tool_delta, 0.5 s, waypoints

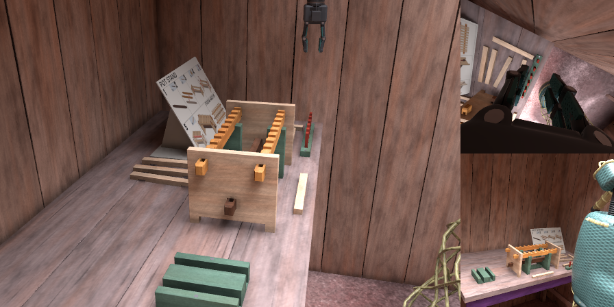R 307 293 1663, 1 100 -1, 99 -2 -10, 43. Base. Camera 621, 0 40 92, 100 0 0

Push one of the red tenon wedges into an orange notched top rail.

R514512498501500514500 B500500500
